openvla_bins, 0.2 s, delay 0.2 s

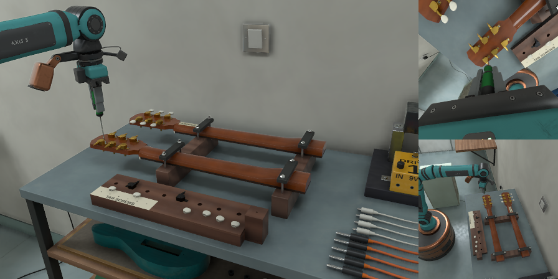R -309 -93 1068, 4 90 42, 57 33 -75, 20. Base. Camera 555, -4 -91 -42

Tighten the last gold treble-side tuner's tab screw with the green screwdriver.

128 130 128 128 128 128 1 128 128 128
